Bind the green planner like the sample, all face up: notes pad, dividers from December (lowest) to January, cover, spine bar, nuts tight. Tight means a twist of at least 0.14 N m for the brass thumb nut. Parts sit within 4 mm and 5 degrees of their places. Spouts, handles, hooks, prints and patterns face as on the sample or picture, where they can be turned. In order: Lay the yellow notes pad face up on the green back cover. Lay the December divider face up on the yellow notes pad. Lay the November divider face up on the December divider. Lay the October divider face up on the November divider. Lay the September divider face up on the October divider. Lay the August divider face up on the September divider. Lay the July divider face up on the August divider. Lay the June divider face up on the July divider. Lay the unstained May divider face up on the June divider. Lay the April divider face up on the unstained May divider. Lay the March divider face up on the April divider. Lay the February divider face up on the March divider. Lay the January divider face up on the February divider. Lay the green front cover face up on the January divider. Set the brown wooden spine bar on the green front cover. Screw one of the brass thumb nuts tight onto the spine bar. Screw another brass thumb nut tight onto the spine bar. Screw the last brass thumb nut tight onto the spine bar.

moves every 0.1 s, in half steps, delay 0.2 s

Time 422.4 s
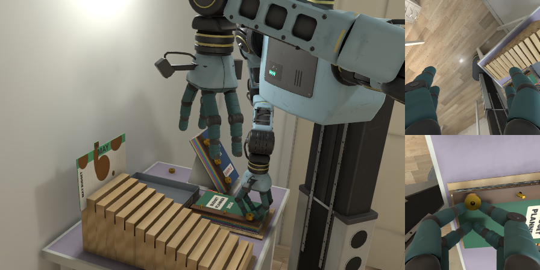C519 R546651512500600500411500546016t518485630i519516630m481508627r481492627e556576585 L504555403500600500461500592112t519566631i519434631m481434631r481566631e569518367

Rt501514494i499479490m500488494r500512494
R499498496498502501500t501516493i499476488m500486492r500514492
R500498494498516501500t501517493i499475488m500485492r500515492
R501498491498532501500i499476488
R502498489498544501500i499477489m500487493r500514493
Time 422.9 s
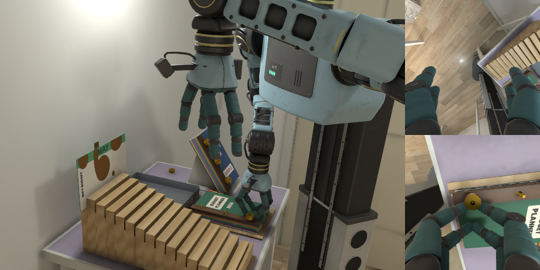C519 R546651512500600500411500546013t518486629i519515629m481506626r481494626e557576585 L504555404500600500461500592112t519566631i519434631m481434631r481566631e569518367

R500498487500548500500t501514494i499479490m500488494r500513494e531500487
R500498487500550500500t501513495i499481491m500489495r500511494e531500485
R498498488499548503500t501512495i499482492m500490495r500510495
R496500489499538503500i500485493m500491496r500509496
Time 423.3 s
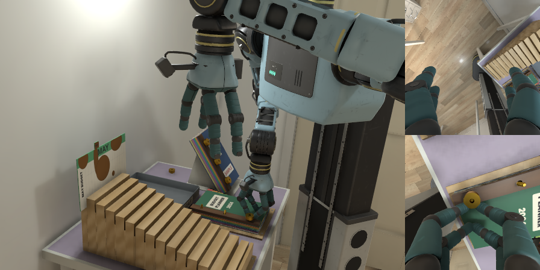C519 R548651512500600500424500565010t518487629i519513629m481506626r481495627e561575583 L505554404500600500461500592112t519566631i519434631m481434631r481566631e569518367

R495500491499528503500t501508497i500491496
R491498493498520501500t501506499i500494498m500493498r500506498
R491498493498516501500t501504499i500496499m500495498r500504498
R490500491498516501500t501503499i500498499m500497499r500503499
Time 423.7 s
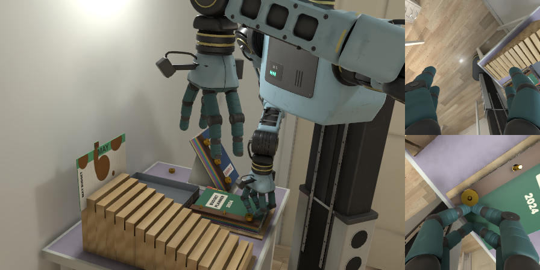C519 R549651511500600500442500581000t518492628i519505627m481506627r481494627e566574581 L505554404500600500461500592112t519566631i519434631m481434631r481566631e569518367

R490500491501516502500t501502500i500499500m500499500r500501500
R489500491501516502500t501500500i500502501m500501501r500499501
R489500493501516502500t501499501i500503502m500503502r500498502
R489500493498516501500i500503502m500503502r500497502
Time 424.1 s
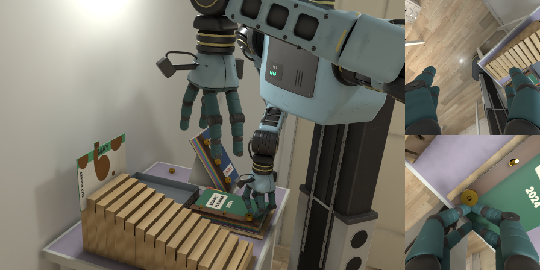C519 R549651510500600500450500587000t517492629i519506628m481506628r481493628e569574580 L505554404500600500461500592112t519566631i519434631m481434631r481566631e569518367

R489500493498516501500t502497501i500503501m500503501r500497501
R489500491498516501500t501495502i500505502m500505502r500495502
R489500491499516503500t501494502
R489500491499514503500t502494502r500497501
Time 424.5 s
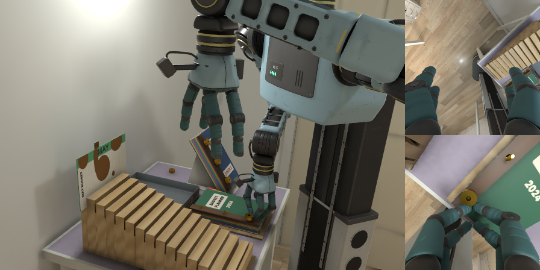C519 R550651510501600500459500591002t517491629i519509629m481509630r481491630e571573579 L505554404500600500461500592112t519566631i519434631m481434631r481566631e569518367

Rt503494502
Rt504494502
Rt504494502
R497500499500500500500t503494502
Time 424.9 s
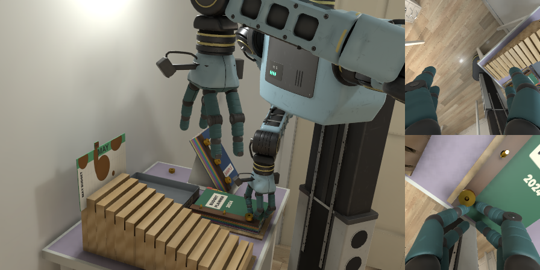C519 R550651510500600500467500594008t516489630i519513631m481513631r481487631e573573578 L505554404500600500461500592112t519566631i519434631m481434631r481566631e568518367

Rt503494501
Rt503496501
hold
Rt501502500
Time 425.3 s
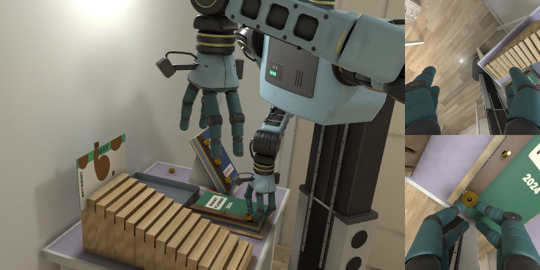C519 R550651510500600500468500595014t519483632i519513631m481513631r481487631e574572578 L505555403500600500460500592112t519566631i519434631m481434631r481566631e569518367

R499500503500502500500t501503499
R500500500500508500500t500505499
R500500500500516500500t500505498
R499500498500520500500t500506498
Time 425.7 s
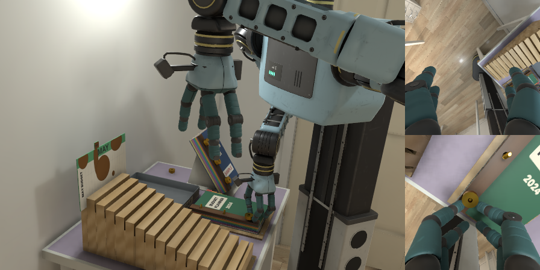C519 R549651509500600500468500595016t521481633i519513631m481513631r481487631e574572578 L504555403500600500460500592112t519566631i519434631m481434631r481566631e568518367

R499500498500522500500t500507498
R497500499500524500500t499507498
R498500501500522500500t499508498
hold
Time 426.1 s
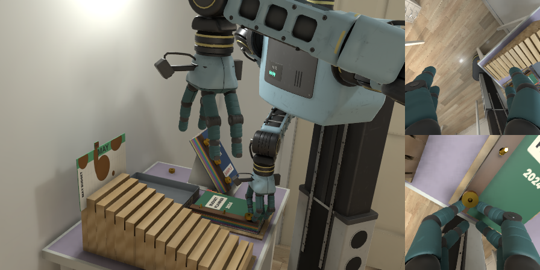C519 R550651509501600501477500597015t520482632i519513631m481513631r481487631e576572576 L505555403500600500460500592112t519566631i519434631m481434631r481566631e569518367

Rt499508497
Rt500509497
Rt500509497
hold
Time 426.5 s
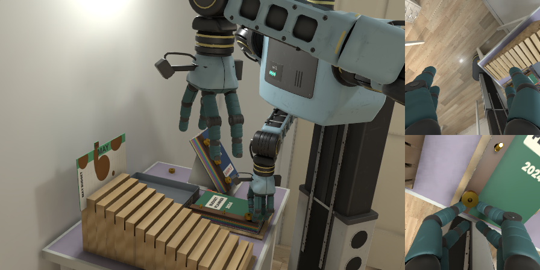C519 R550651508501600501487500599013t518484632i519513631m481513631r481487631e578571575 L505555403500600500460500592112t519566631i519434631m481434631r481566631e568518367

R498500505501504502500t501506498i500498499m500497499r500503499
R497500503501514502500t501506497i500493497m500492497r500508497
R496500501501522502500t501509496i500488495m500488495r500512495
R496500499498528501500
R496498499498530501500i500491497m500493497r500507497e513494489
R493498498500530500500
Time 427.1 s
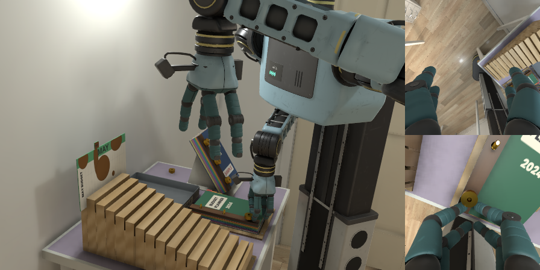C519 R550651508501600501492499600008t518485631i519509629m481507629r481493629e579571574 L505555403500600500461500592112t519566631i519434631m481434631r481566631e568518367

R492498501501526502500
R492500501501518502500i500496498
Rt501508497m500495498r500505498
R491500505i500498498
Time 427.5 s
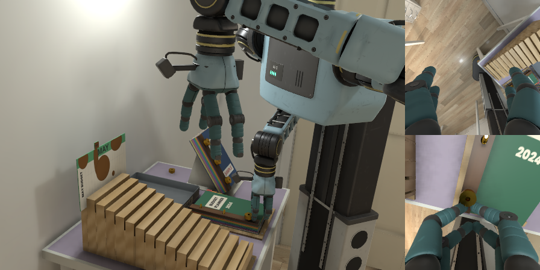C519 R551651507501600500509500600003t518486631i519504628m481506628r481494628e582570571 L505555403500600500461500592112t519566631i519434631m481434631r481566631e568518367

Rt501507498i500498499m500496499
Rr500504499
R491500505501504502500
R491500503501510502500i500499500
R491500503500516500500t501506498m500497499r500503499
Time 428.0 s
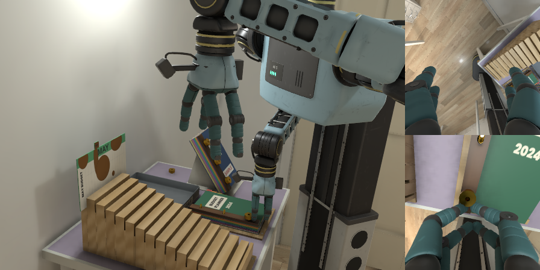C519 R551651507501600500513500599002t517486631i519504628m481506629r481494629e583569571 L505555403500600500461500592112t519566631i519434631m481434631r481566631e568518367

R491500503500520500500i500501500m500499499r500502499
R491500503501520502500t501505499i500501501r500501500
R491500503501514502500t502504499i500502501m500501500r500499500
Ri500502501
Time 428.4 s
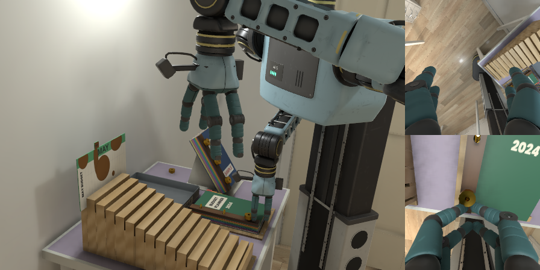C519 R551651507501600500519499598002t517486631i519505628m481507629r481493629e584569569 L505555403500600500460500592112t519566631i519434631m481434631r481566631e568518367

Rt501502500i500506502m500505502r500495502
R489500506i500506502
Rt502503500
Rt503504499
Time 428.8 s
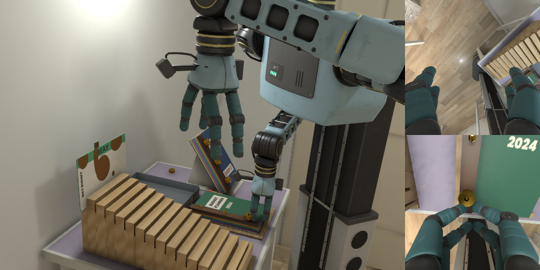C519 R551651506501600500525499597006t516486631i519507629m481508630r481492630e585568568 L505555403500600500461500592112t519566631i519434631m481434631r481566631e568518367

Rt504505498r500499500
R499500503500500500500
R497500503t503505498
Rt503505498
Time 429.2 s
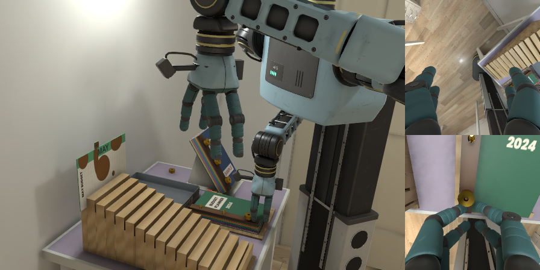C519 R551651507501600500525499597010t517486632i519512631m481512631r481488631e585568568 L505555403500600500461500592112t519566631i519434631m481434631r481566631e568518367

Rt503505498
hold
R499500503500500500500t503506498
Rt502506498
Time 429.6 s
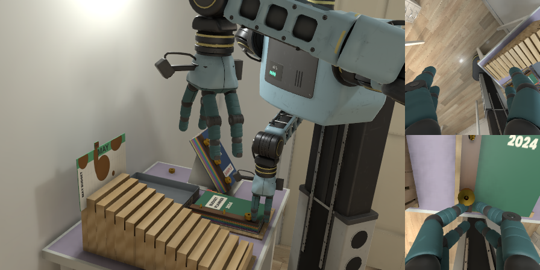C519 R551651506502600500524499597009t518487631i519512631m481512631r481488631e585568568 L505555403500600500461500592112t519566631i519434631m481434631r481566631e568518367

hold
hold
R493500505t501503498i500503500m500503500r500498500
R491500505501504502500t500490499i500514500m500514500r500486500
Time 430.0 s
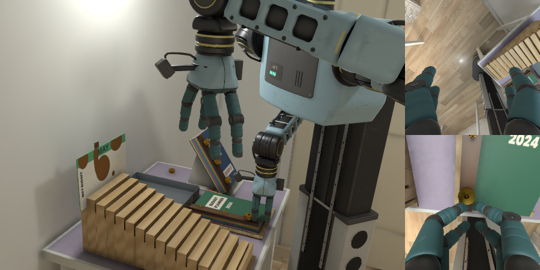C519 R552651506502600501524499597008t520488631i519512631m481512631r481488631e586568568 L505555403500600500460500592112t519566631i519434631m481434631r481566631e568518367

Rt500487499
R491498503t500486499
R489498500499500503500t500489500i500505500
R492498496t500494500
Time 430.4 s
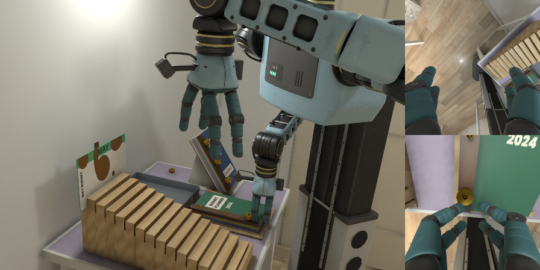C519 R551651507502600501525499597024t519481630i519521631m481521631r481479631e586568568 L505555403500600500461500592112t519566631i519434631m481434631r481566631e568518367

R492498494498498501500t499500501
R492498494498498501500t499502501
R486500496t499503501
R483500500499500503500
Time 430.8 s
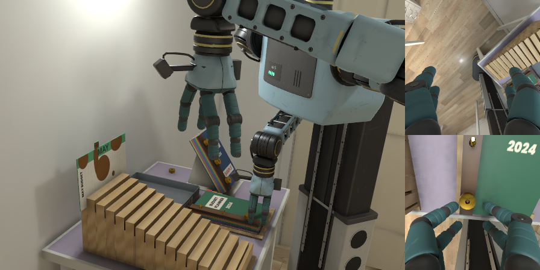C519 R549651506501600500525499597039t519471630i519526631m481526631r481474631e585569567 L504555403500600500461500592112t519566631i519434631m481434631r481566631e568518367

R484500501t500501500
R488500502
hold
R498500501
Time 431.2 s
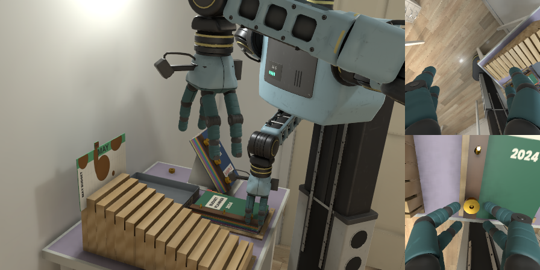C519 R547651505500600500525500597036t518474631i519526631m481526631r481474631e585570567 L504555403500600500460500592112t519566631i519434631m481434631r481566631e569518367

hold
hold
hold
R502500506500470500500
R504500511502438499500e458516538
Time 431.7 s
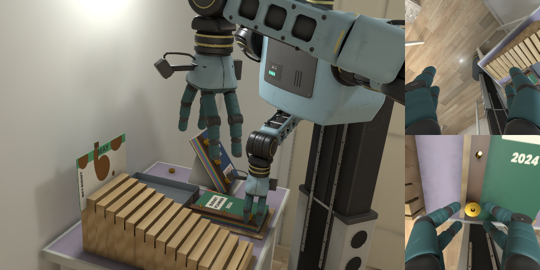C519 R546651505500600500525500597036t518474631i519526631m481526631r481474631e584570567 L504555403500600500461500592112t519566631i519434631m481434631r481566631e569518367

R502500518502400499500e431524558
R499500522500376500500e411526567
R495500523500362500500e398526567
R492500520500356500500e391522559
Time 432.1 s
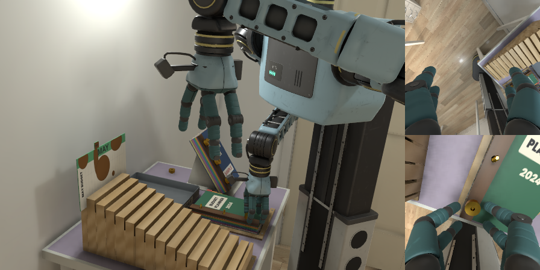C519 R546651507500600500486499599036t518474631i519526631m481526631r481474631e579573572 L504555403500600500461500592112t519566631i519434631m481434631r481566631e569518367

R489500517500356500500e389520545
R486500513501354497500e389516534
R482500510501354497500e392512525
R479500505501354497500e397510515
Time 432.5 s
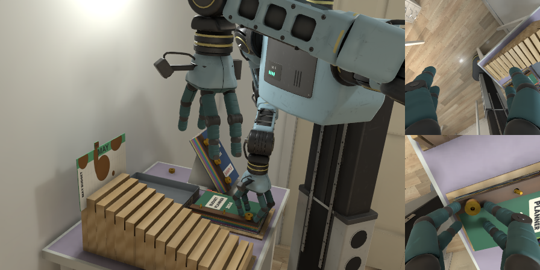C519 R545651510499600500416499554036t518474631i519526631m481526631r481474631e561577582 L504555403500600500461500592112t519566631i519434631m481434631r481566631e569518367

R479500501500354500500e402508504
R480500496500354500500
R482500491499356498500
R485500488501358497500
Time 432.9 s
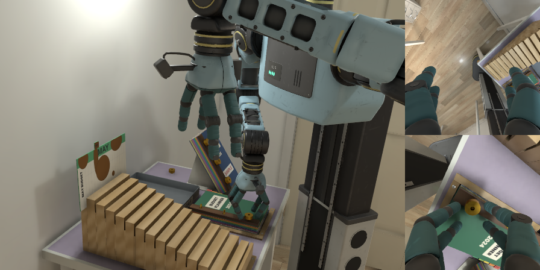C519 R541651510499600500405499470036t518474631i519526631m481526631r481474631e543579585 L504555403500600500461500592112t519566631i519434631m481434631r481566631e569518367

R488500485502374499500
R492500488500396500500
R495500493500436500500
R499500498499468498500
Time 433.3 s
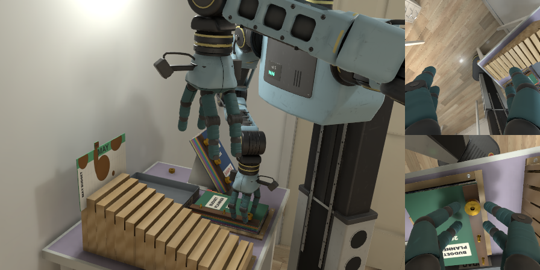C519 R538651508499600500456500410036t518474631i519526631m481526631r481474631e530580583 L504555403500600500461500592112t519566631i519434631m481434631r481566631e569518367

R502498499
hold
hold
R502500499500502500500t500506500i500494500m500494500r500506500
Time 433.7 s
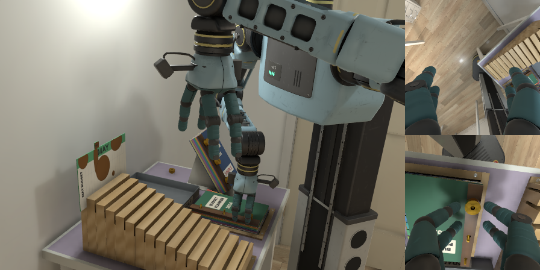C519 R538651508500600500476500403036t518474631i519526631m481526631r481474631e526580581 L504555403500600500461500592112t519566631i519434631m481434631r481566631e569518367

Rt500512500i500488500m500488500r500512500
R501500502500504500500t500509500i500491500m500491500r500509500
Rt500505498i500491497m500491497r500509497
Rt500510495i500483493m500484493r500516493
R503500501500502500500t500517492i500473486m500476487r500525487
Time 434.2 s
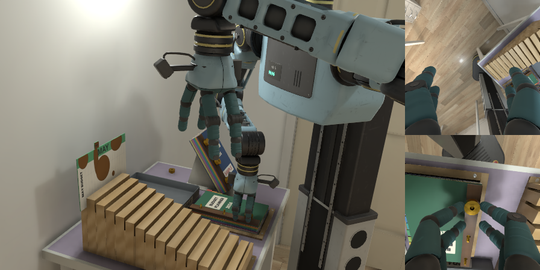C519 R538651507500600500475500403020t518482631i519518631m481517631r481482631e526580581 L504555403500600500460500592112t519566631i519434631m481434631r481566631e569518367

Rt500518492i500473486m500479488r500522488
R503498501500506500500t500519492i500471485m500484491r500516491
R501498504500518500500m500484492
R505498507500534500500
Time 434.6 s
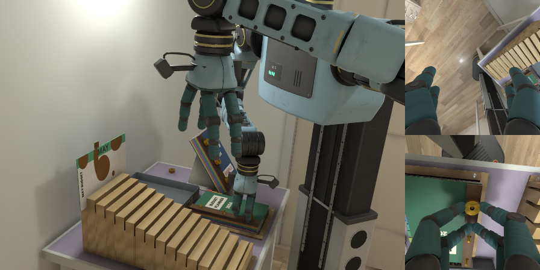C519 R538651507500600500473500404017t518483630i519517630m481505626r481495626e526580581 L504555403500600500461500592112t519566631i519434631m481434631r481566631e569518367

R505498507500544500500
R505498509500548500500
R505498509500550500500
R505498509500548500500
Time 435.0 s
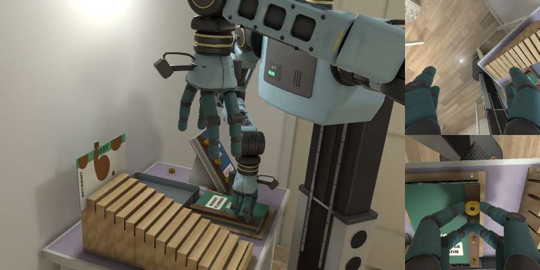C519 R538651508500600500458500409017t518484630i519516630m481505626r481494626e528580582 L504555403500600500461500592112t519566631i519434631m481434631r481566631e569518367

R505500507500540500500
R500500500500494500500
hold
hold
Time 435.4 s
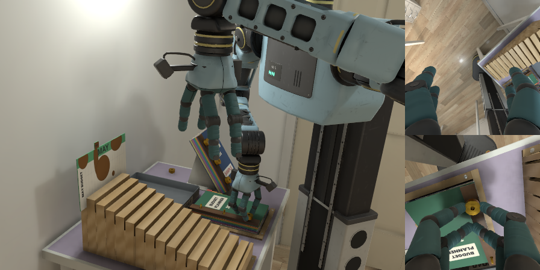C519 R539651509500600500435501424017t517483630i519517630m481505626r481494626e532580584 L504555403500600500460500592112t519566631i519434631m481434631r481566631e569518367

hold
hold
R503500503500508500500
R503500503500514500500
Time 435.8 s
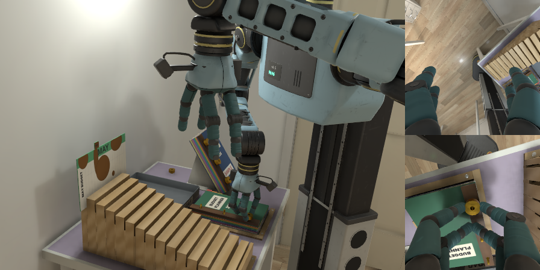C519 R539651509500600500442501418017t518484630i519517630m481505626r481494626e531580583 L504555403500600500461500592112t519566631i519434631m481434631r481566631e569518367

R503500503500520500500
R503500503500522500500
R504500505500522500500
R504500505500522500500
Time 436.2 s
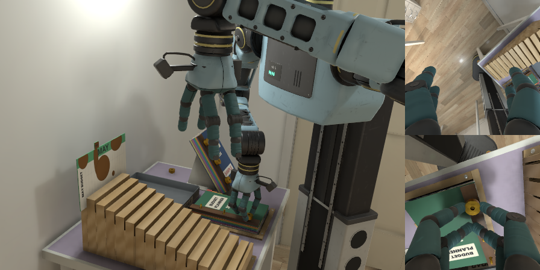C519 R539651509501600500437501422017t518484630i519517630m481505626r481494626e532580583 L504555403500600500461500592112t519566631i519434631m481434631r481566631e569518367

R503500503500516500500
hold
hold
hold
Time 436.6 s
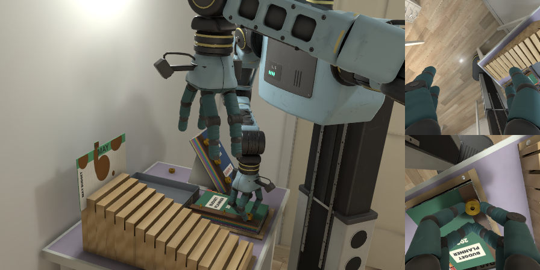C519 R539651510501600500429501430017t517483630i519517630m481505626r481494626e534579584 L504555403500600500460500592112t519566631i519434631m481434631r481566631e569518367

Rt501509497i499484494m500492496r500508496
Rt500499500i500499500m500499500r500499500
Rt500498500i500502500m500502500r500498500
Rt500496500i500504500m500504500r500496500
Rt500496500i500504500m500505500r500497500
hold
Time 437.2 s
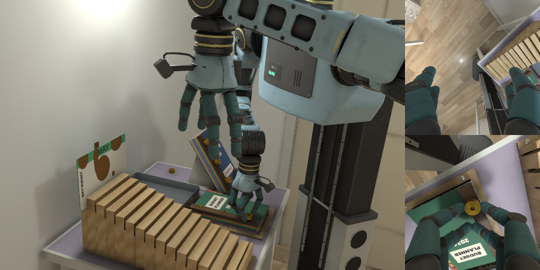C519 R539651510501600500428501431022t517481630i519519631m481507627r481492627e534579584 L504555403500600500461500592112t519566631i519434631m481434631r481566631e569518367

Rt500499500m500508502r500493502
Rt501500501m500510503r500491503
R501496502t501499501i500501500m500510503r500490503
R501490502m500508502r500492502
